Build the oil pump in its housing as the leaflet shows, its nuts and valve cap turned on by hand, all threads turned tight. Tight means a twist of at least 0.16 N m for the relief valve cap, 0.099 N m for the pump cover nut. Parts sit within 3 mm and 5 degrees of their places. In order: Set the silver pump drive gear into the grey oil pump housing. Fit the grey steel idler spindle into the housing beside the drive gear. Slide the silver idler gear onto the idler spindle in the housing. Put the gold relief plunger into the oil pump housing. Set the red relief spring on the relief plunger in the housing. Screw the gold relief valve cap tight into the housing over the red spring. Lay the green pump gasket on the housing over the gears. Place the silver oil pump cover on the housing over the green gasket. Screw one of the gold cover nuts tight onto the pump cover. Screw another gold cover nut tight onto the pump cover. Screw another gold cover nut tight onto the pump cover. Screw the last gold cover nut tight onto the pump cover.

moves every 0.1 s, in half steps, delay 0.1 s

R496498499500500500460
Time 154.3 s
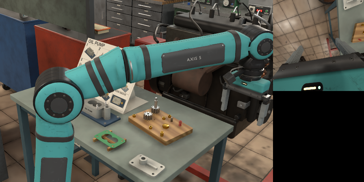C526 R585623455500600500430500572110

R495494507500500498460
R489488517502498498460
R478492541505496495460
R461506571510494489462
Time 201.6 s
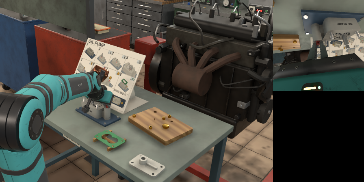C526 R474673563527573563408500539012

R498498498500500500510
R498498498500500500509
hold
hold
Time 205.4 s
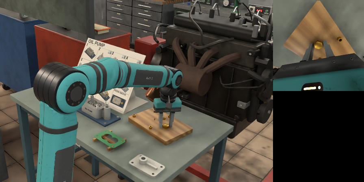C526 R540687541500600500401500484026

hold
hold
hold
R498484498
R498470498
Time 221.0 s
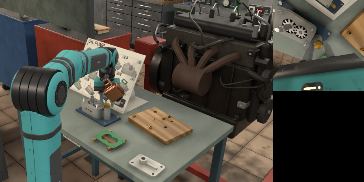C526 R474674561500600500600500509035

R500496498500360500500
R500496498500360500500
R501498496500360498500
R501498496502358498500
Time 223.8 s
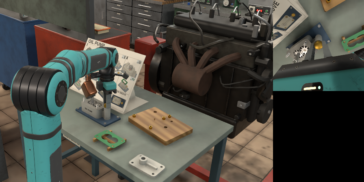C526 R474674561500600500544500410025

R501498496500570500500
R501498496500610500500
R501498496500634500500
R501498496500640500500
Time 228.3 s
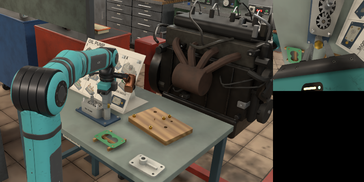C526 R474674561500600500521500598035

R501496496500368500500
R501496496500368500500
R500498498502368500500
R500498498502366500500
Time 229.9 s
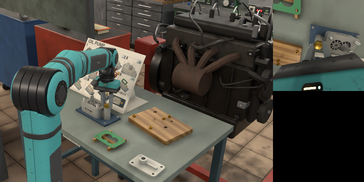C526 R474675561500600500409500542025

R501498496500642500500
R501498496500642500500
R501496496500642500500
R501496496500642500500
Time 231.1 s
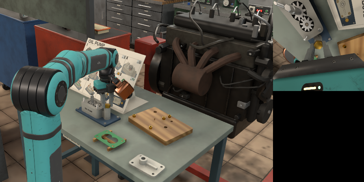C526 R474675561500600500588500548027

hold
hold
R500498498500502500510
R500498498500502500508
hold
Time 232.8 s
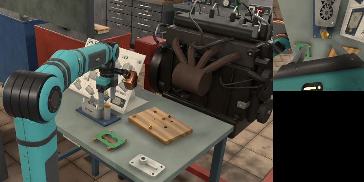C526 R475666552500600500535500594091

R507514440502368498500
R507514440502370498500
R507512442505376491500
R508512447511382483500
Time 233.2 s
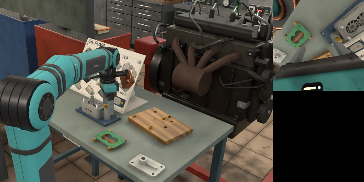C526 R476669543501600501460500592092

R506510450520392477500
R505510454526402478500
R504508462527416482500
R505508468526430486500
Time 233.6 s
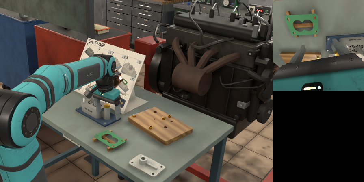C526 R478671534508599515413500550092

R504508472526438492500
R504506472525442494500
R502506472525442496500
R502508474525442498500
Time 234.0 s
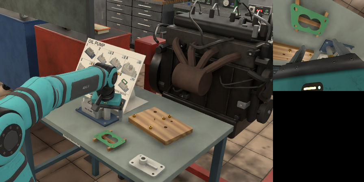C526 R478673530504595532401500514092

R502510474524442500500
R504510474524442502500
R504512472524442504500
R504512474523442506500
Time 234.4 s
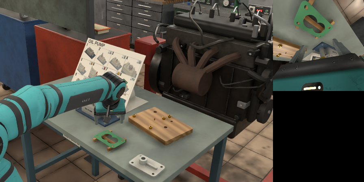C526 R479675526491589544402500480092

R502516474521442509500
R502518474521442511500
R502524474520442513500
R502530476518446513500
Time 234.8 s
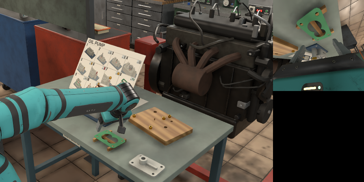C526 R479678521470582549415500448092

R501532480515456510500
R500532486509470507500
R499522492503484505500
R499510496
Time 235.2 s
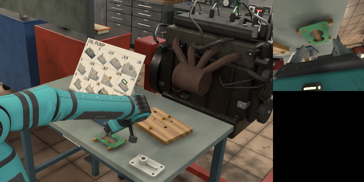C526 R480683518454575547430501429092

hold
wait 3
R498500500
hold
hold
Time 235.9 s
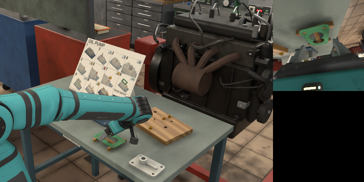C526 R480684518453575546431500428092

R498498500
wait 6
R496506499
R494516501
R493522503500498500500
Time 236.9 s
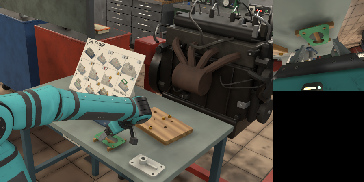C526 R480685518452575546431500428092

R493522505
R495516503
hold
hold
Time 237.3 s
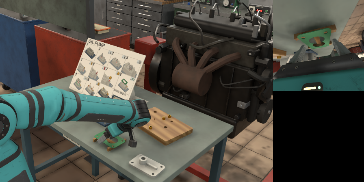C526 R479688519452575545431500427092

R498498498500500500460
R498498498500500500460
R500498498500500500460
R500498498500500500490
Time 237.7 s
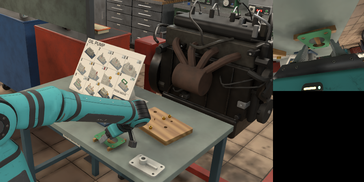C526 R479688519452575545431500427075

R500498500500500500490
R498498500500500500490
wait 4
R498484498
R497466504
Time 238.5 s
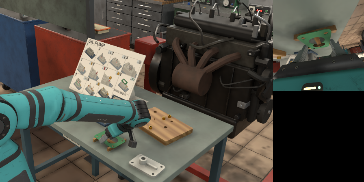C526 R479688519452575545431500427075

R490446525
R480432552
R467426586
R457424611
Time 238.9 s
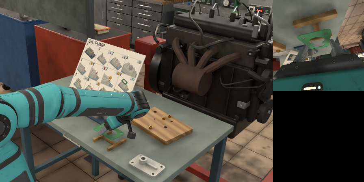C526 R477680524452576545431500427075

R450424626
R448424632
R447426634502498502500
R445432633
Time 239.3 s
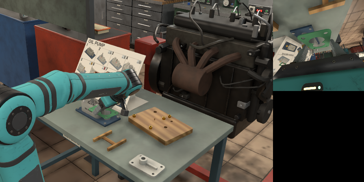C526 R469668545452576544431499427075

R445450635
R447472634504498501500
R454512614
R464546588
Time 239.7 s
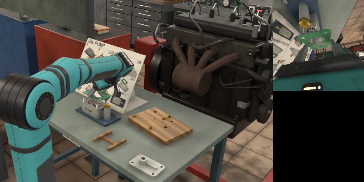C526 R460660568452576544432499426075

R478562551
R490556523
R497534506
hold
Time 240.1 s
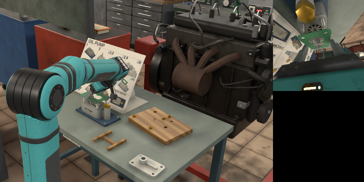C526 R456670577451575544433500426075

hold
hold
hold
hold
R501498496
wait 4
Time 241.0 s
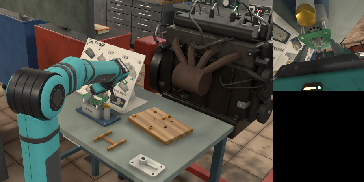C526 R456671577451575544433500426075

hold
R500504498
R500510498
R500518498
R500522498
R500524498
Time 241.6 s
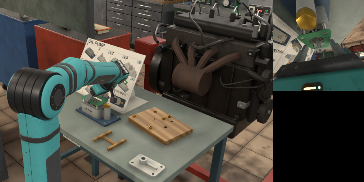C526 R456673577451575544433500426075

R500522498
R501514496
R499506496
hold
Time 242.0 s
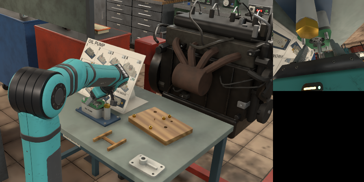C526 R457677577451575544433500426075

hold
hold
R500498498500500500510
hold
hold
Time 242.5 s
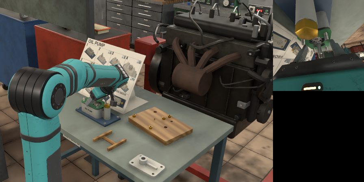C526 R456677577451575544433500426076

hold
R500494498
R501482496
R503466492500502500500
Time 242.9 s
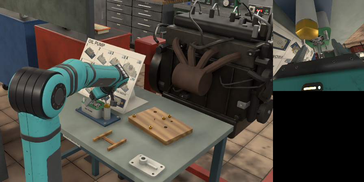C526 R456677577451575544433500426085

R514446474500506500500
R528434450500510500500
R549442416502518498500
R565462391500522500463
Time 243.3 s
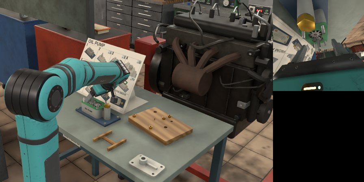C526 R458670574452575545431500428085

R574486374500526500500
R577502368500528500500
R579514366500528498500
R579520366498528498500
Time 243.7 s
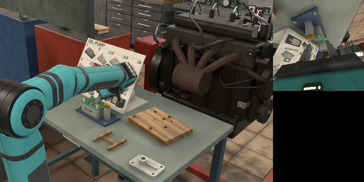C526 R470666555459575552421500438048

R579524368498528498500
R577524368498530500500
R577524368498530500500
R577524366496528497500
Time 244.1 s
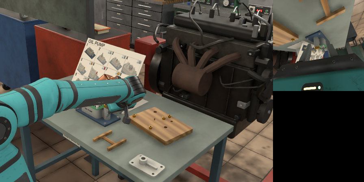C526 R484669533468575558412500452048

R579524366496528497500
R579524368496528497500
R578524370498528500500
R576522372498528500500
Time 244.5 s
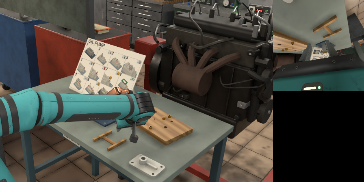C526 R497673510478575562405500467048

R573526378498528500500
R566528387496526497500
R550532412496518497500
R533532442496512497500
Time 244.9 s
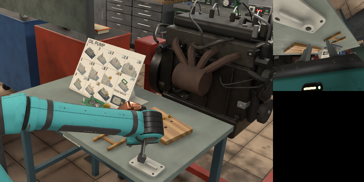C526 R509677490488575565402499483048

R517524470
hold
hold
hold
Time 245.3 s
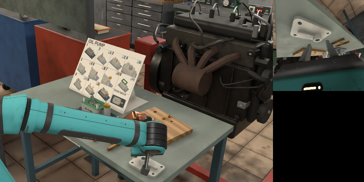C526 R514682483492576565401500488048

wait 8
R498498500
hold
hold
R500510502
R499522506
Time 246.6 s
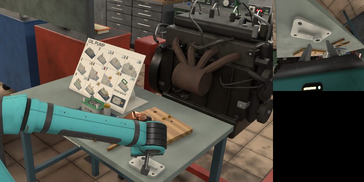C526 R514682483492576564401500488048

R498532510
R498532510
R497522506
hold
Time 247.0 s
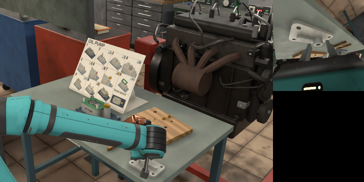C526 R514687484492576565401500488048

hold
R498498498500500500460
R500498498500500500460
R500498498500500500460
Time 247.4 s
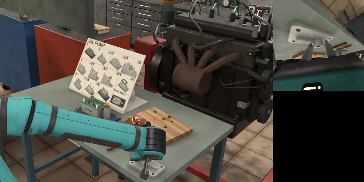C526 R514688484492576565401500488031

hold
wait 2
R498484500
R495466503
R485440522
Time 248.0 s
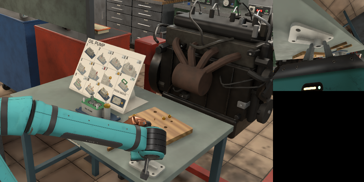C526 R514688484492576564401500488031

R471426546
R454428576502502500500
R441442596
R433458607
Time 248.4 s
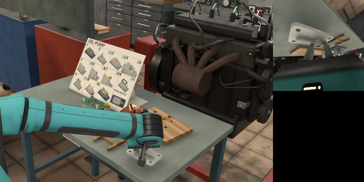C526 R510678491492577564401500488031

R431466611502502500500
R429470610
R429472610502502500500
R428472614
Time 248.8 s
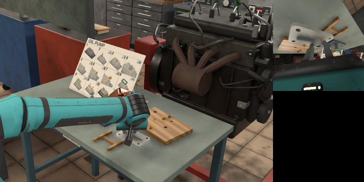C526 R499672509493577564401500490031

R425472618504502501500
R422470624
R420470627502502500500
R419468631502502500500
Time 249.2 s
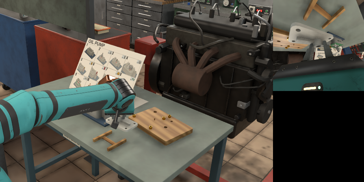C526 R487667529494576564400500491031

R417468633
R417468633502502500500
R415468633
R415470631502502502500
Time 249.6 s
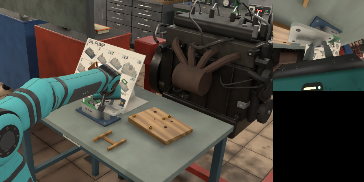C526 R473663552495577564400500493031

R420474627502502502500
R425480618
R444494591
R461506559502500500500
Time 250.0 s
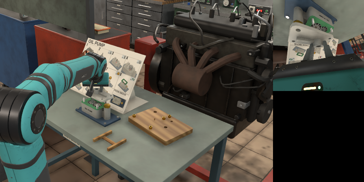C526 R460659573496577564400500494031

R482510528
R493504509
hold
hold
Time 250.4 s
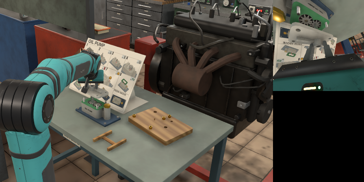C526 R455660581496576565400500494031

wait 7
R501494496
hold
hold
hold
R499502496
R499510496
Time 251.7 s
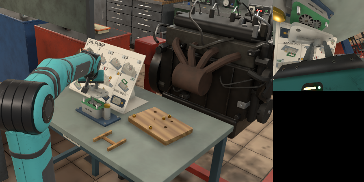C526 R455660581496576565400500494031

R499516496
R499522496
R501530496
R501536496
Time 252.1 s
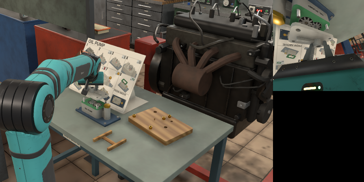C526 R455663581496576565400500494031

R500542498
R500542498
R501536496500500498500
R501526496
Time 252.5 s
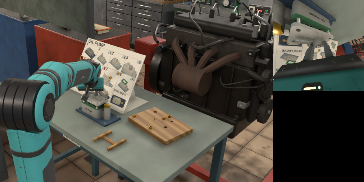C526 R455670581496576565400499494031

R501516496
hold
hold
hold
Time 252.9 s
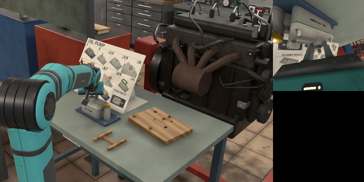C526 R455674581496576565400500494031

R500498498500500500510
hold
hold
hold
